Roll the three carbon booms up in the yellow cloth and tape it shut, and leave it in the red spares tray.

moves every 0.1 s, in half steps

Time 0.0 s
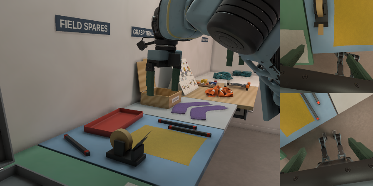C512 R594519489501600500570500572110e650483539 L514536427499600500570500571110e539487355

hold
R500494500e484520508 L500494500
R502478499e458544514 L502478499e506472499
R500464500e447546510 L500462500e511454499
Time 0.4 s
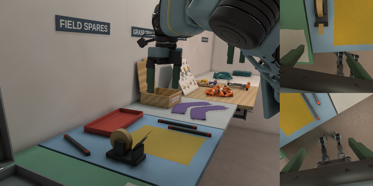C512 R594515488500600500570500572110e646487540 L514533427499600500570500571110e539485355

R500460500e454532502 L500458500501500502500e512448501
R500468500e472512498 L500468500e507456501
R498484501 L500482500499500498500e502472504
L498496501
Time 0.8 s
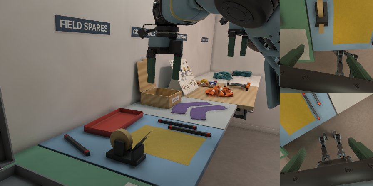C512 R594510489500600500570500572110e639490540 L514527427499600500570500571110e541476355

hold
L500500500
hold
hold
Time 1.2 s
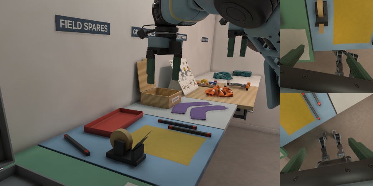C512 R594510489500600500570500572110e639490541 L514527427500600500570500571110e541476355

B503502503
B510508511
B519516522
B527524532
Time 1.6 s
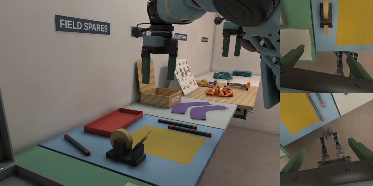C512 R585510486500600500566500575110e631490540 L508527422499600500567501574110e538476352

B534530539
B537533543
B538534545
B537532543
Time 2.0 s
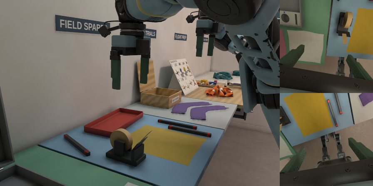C512 R555510477501600500556500583110e596490537 L487527403500600500557500582110e527476338

B533529538
B527523531
B518516522
B508507511
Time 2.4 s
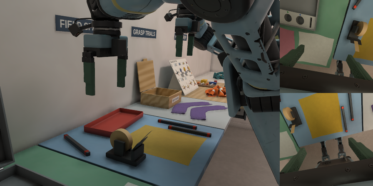C512 R536510469501600500549499587110e569490531 L475528389500600500550500587110e520476327

hold
hold
hold
hold
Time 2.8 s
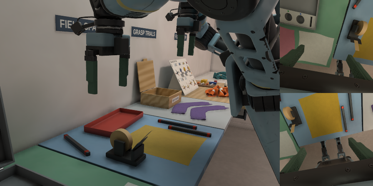C512 R538510469500600500549500587110e569490531 L476527389499600500550500587110e521476326

hold
hold
hold
hold
L499500498
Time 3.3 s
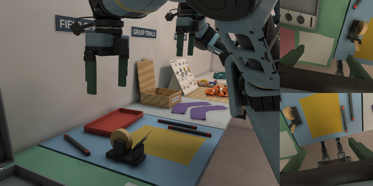C512 R538510469500600500549500587110e568490531 L476527389499600500550500587110e520476326

L496500493502498499500
L494500487504496500500
L491500482507496501500
L489500477507496501500e510514479
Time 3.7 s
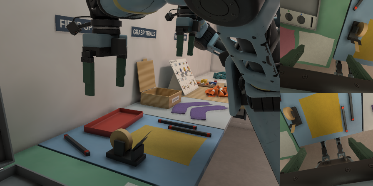C512 R538510469500600500549500587110e568490531 L475527387499600503548498588110e521478324

L486500471509494500500e514514478
L484500468511492499500e511524472
L482504464513492500500e511532468
L481510462515492499500e511538468
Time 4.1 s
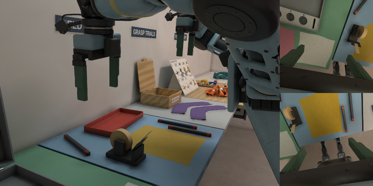C512 R538510469500600500549500587110e568490531 L471527380499599511544490589110e524483318

L481514462515492499500e510544466
L482518464517492498500e508550467
L481524467519494497500e507554470
L481530469520496495500e501562475
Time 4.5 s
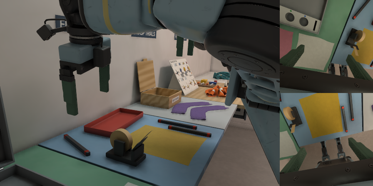C512 R538510469500600500549500587110e568490531 L468531372499597524539478589110e526494311

L480534477520496495500e498566479
L480540487522498496500e494572483
L481546498522502496500e488576490
L481548512522506496500e481580498
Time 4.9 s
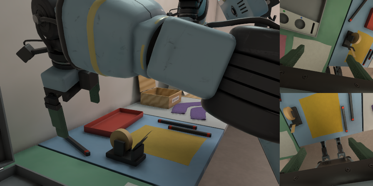C512 R538510469500600500549500587110e568490531 L463540369503592540537462585110e524510307

L481550525522508494500e477580507
L480548541521512497500e469576518
L482550554520514495500e463574529
L482540567519516497500e459564538
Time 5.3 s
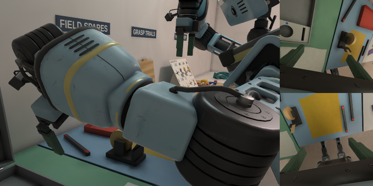C512 R538510469500600500549500587110e568490531 L459550377510584554542447574110e518527311

L482536576516520501500e454554547
L482530585513522503500e454542552
L483520593511522504500e451534560
L486512598510524506500e449524568
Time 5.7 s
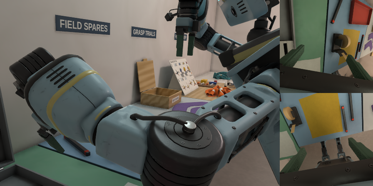C512 R538510469500600500549500587110e568490531 L455557395518578560554441561110e507536322

L490506601507526510500e450514571
L491498605504528512500e450502576
L496492605500528513500e452492579
L500492600496528515500e457480577
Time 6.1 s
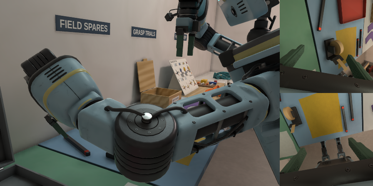C512 R538510469501600500549500587110e568490531 L453557417525578557569444546110e496537339

L503492592494528519500e463472574
L503496583490528521500e467468574
L501498571486528520500e473460571
L501500560484526521500e478456564
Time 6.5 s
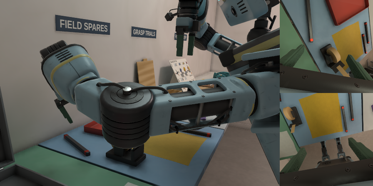C512 R538510469500600500549500587110e568490531 L453556434525585547583456535110e489530355

L500496549482524522500e485456556
L498494541482522522500e490456552
L494490534484520521500e493456548
L492488529483516520500e497456544
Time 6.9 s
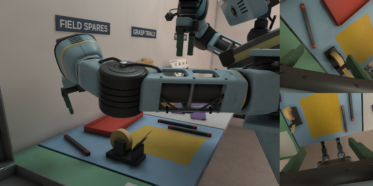C512 R538510469500600500549500587110e568490531 L452554445516594530595477522110e486521367

L489486523483514520500e500458540
L489486519485514519500e502460535
L489486514486512516500e503464530
L489484510487510515500e503468525
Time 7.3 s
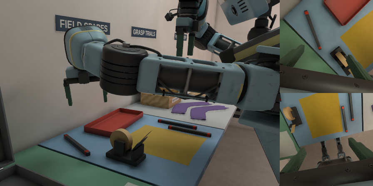C512 R538510469500600500549500587110e568490531 L450551449506598517599492515110e486512375

L491484509489508514500e503474521
L492484506490506512500e505476520
L493490504493504508500e502484517
L495492503496504506500e502490508
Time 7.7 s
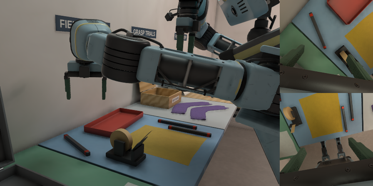C512 R538510469500600500549500587110e568490531 L448548450498600510599501510110e487507379

L498498501497502504500e502492504
hold
hold
hold
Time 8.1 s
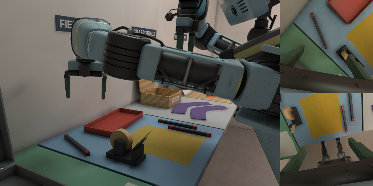C512 R538510469500600500549500587110e568490531 L448548450497600508600503509110e487506379

hold
R502534526e525502532 L490524507503486501500
R506568553e552498561 L481550512504474500460
R509582567500498500500e565498568 L478562515504468500460
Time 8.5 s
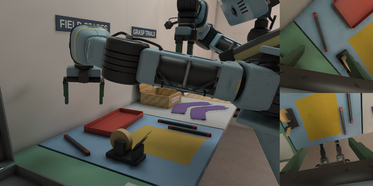C512 R538520476501600500549499587110e574490537 L445554452495599510598502521100e487509380

R508580565500498500460e563498560 L478558515504468500460
R508580561500498500460e551518553 L477558511504468500460
R508580561500498500460e541540551 L477558511505468502467
R507582564500500500460e535556549 L478562513504468500500
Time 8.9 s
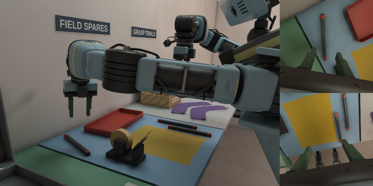C512 R540537490501600500548500588070e585494549 L440567455492599512590502544045e486515383

R508580565500500500469e537554544 L478558515504468500500
R507582564e543548541 L480558514505468502500
R509582563e543550537 L481554512505470502500
R509580563501498502500e543550532 L486534507503482501500
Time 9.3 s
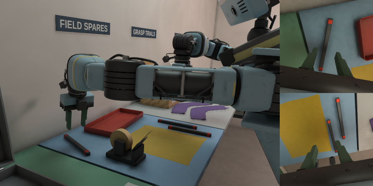C512 R541555503500600500547500588046e593505558 L436579457489599513578500563045e486521387

R509582563e545550527
R507580564e543544524
R509580563
R509582563 L500502500500500500500
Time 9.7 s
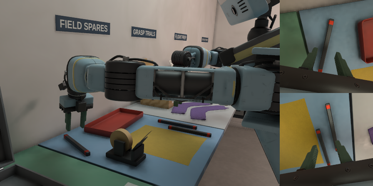C512 R543572517500600500547500588046e603516564 L436579457489599513577500564045e486521388

R507576559500498500500
R505546538
R502514513
R500500500
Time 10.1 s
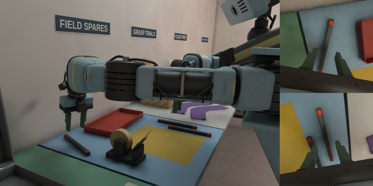C512 R543580523500600499546501589046e608521566 L436579458489598513577500564045e486521388

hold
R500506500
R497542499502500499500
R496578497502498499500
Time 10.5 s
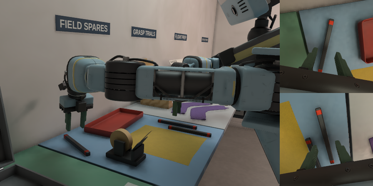C512 R543584523500600500546500589046e608523566 L436579458489598513577500564045e486521388

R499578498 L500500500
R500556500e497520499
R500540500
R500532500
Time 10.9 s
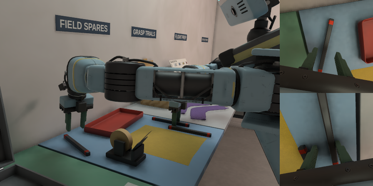C512 R543598523500600500545500589046e606528565 L436579458489598513577500564045e486522388

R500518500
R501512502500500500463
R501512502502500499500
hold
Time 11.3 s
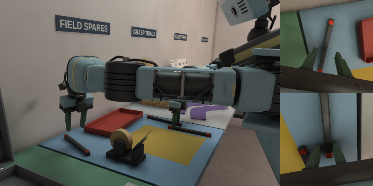C512 R543598523500600500545500589031e606529565 L436579457489598513577500564045e486522388

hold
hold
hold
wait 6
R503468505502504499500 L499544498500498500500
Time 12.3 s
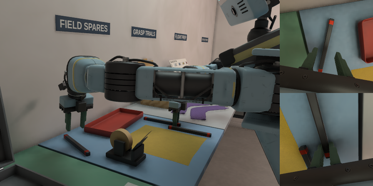C512 R542598522499600500545501589015e606529565 L436579457489598513577500564045e486522388

R501428502502508499500 L499582498
R491418487500520500500 L500584496
R485438474500532500500 L499556498
R476462461500538500500e460478486 L500542500
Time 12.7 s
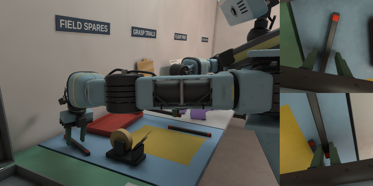C512 R541584520500600501557500582015e604523565 L435594457489599513576500564045e487530388

R467478452500538500500 L501534502500500500464
R465492448500538500500 L500520500
R465500446498538501500
R463502447498538501500
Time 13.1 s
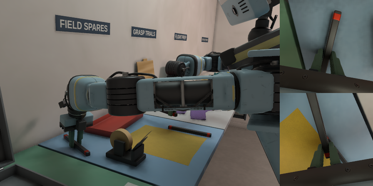C512 R536581510500600501576499565015e593522560 L435596457488598513576501565019e487531389

R463502447498538501500
R462502445500540500500
R462502445501540502500e447496464
R463500447501538502500 Le501502502
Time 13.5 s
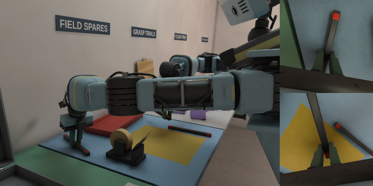C512 R527582497500600501593500536015e581522552 L435596457488598513576501565015e487531389

R465500446498538501500
R465500446498538501500
R463502447500538500500
R463502447500538500500
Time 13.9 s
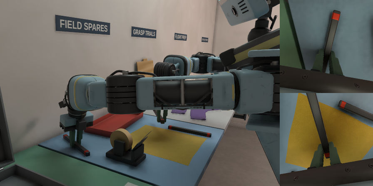C512 R520582485500600501600500509015e571522543 L435596457488598513576501565015e487530389

R463502447498540501500
R463500447499538503500
R463500447501538502500
R465504446500538500500
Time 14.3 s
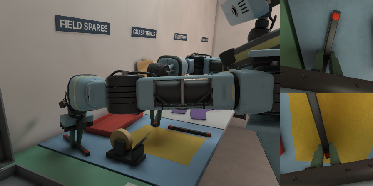C512 R513582473500600501598500479015e562523533 L435596457488598513576501565015e487530389

R465508448500538500500
R468522453501538502500
R472540462501534502500
R481556476498520501500
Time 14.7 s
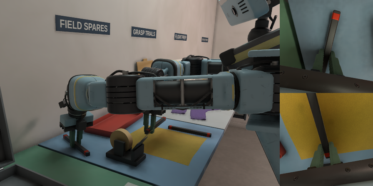C512 R507586463500600501588501453015e556526522 L435596457488598513576501565015e487530389

R488562490
R495554498500500500500
R497538499500500500510
R498522501500500500509
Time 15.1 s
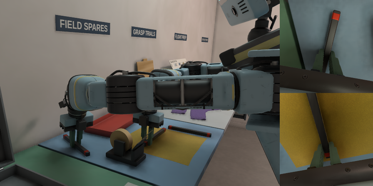C512 R506597461500600500587500451022e556532519 L435596457488598513576501565015e487530389

hold
hold
hold
hold
R498494501
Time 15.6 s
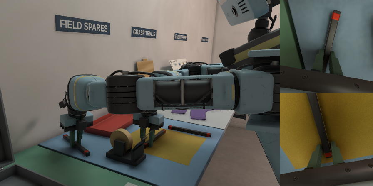C512 R505598461500600500587501451024e556533519 L435596457488598513576501565015e487530389

R499464503500494500500
R502434504500488500500
R509432509500476500500
R516448514501466497500
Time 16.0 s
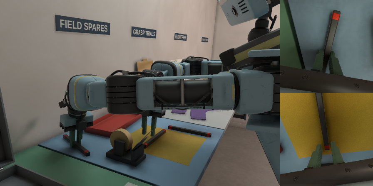C512 R507586463499600501593501463024e556527522 L435596457488598513576501565015e487530389

R528468524501462497500
R534480528499462498522
R539490534499462498500e527486547
R539496534500462500500
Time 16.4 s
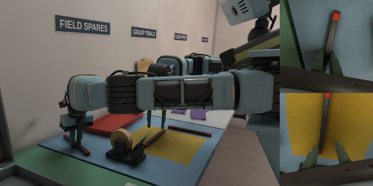C512 R515581469500600500600500490046e560523530 L435596457488598513576501565015e487530389

R539498534502464499500
R539500534501464497500
R542500535499462498500
R542500535499462498500
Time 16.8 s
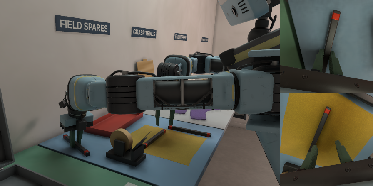C512 R524581476499600500598501519046e567522539 L435596457488598513576501565015e487530389

R539500534499462498500
R539500534501462497500
R539500534502462499500
R541498533500462500500
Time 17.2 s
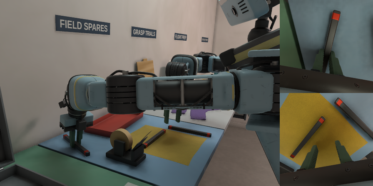C512 R533581484499600501589500546046e575522547 L435596457488598513576501565015e487530389

R541498533499464498500
R540500536501464497500
R540500536501462497500
R541500533500462500500
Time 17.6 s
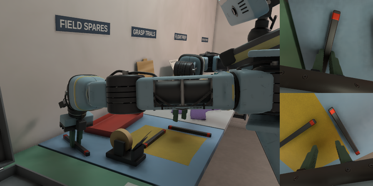C512 R542580491500600501573500569046e584522555 L435596457488598513576501565015e487530389

R541498533500462500500e548490530
R540498536501462497500
R539500534501464497500
R538502532499466498500
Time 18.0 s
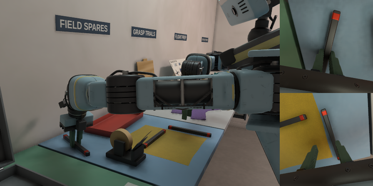C512 R552580498500600501551500586046e594520561 L435596457488598513576501565015e487530389

R524500522500478500500
hold
hold
hold
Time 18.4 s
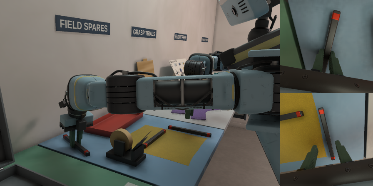C512 R554579500499600501545500589046e599520563 L435596457488598513576501565015e487530389

hold
hold
R496502502
R495504503
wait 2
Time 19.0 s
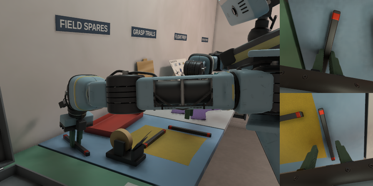C512 R553580500499600501545500589046e599521563 L435596457488598513576501565015e487530389

R498500501
hold
R501520502499498498500 L501496502
R509556505 L501454502
R511572504499498498500 L498408501500504500500
